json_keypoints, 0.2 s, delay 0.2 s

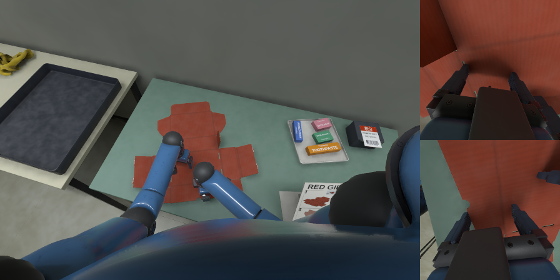R 336 -44 24, 5 -1 -100, 99 -10 5, 94. L 479 46 15, 1 0 -100, -43 -90 0, 93. Base. Head -12 61. Camera 88 -14 903, 48 -10 -87, -21 -98 0
{"right": {"points": [330.3, -43.0, 144.3, 279.6, -38.0, 21.6, 392.9, -49.3, 27.3]}, "left": {"points": [477.5, 46.9, 134.9, 454.7, -4.5, 14.8, 503.7, 97.4, 15.1]}, "base": [0.0, 0.0, 0.000], "head": [-0.210, 1.066]}

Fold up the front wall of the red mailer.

{"right": {"points": [346.9, -43.5, 186.4, 305.5, -39.0, 60.3, 418.0, -50.7, 74.4]}, "left": {"points": [472.5, 49.0, 116.7, 448.0, -2.2, -3.2, 497.7, 99.7, -3.3]}, "base": [0.3, 0.0, 0.000]}
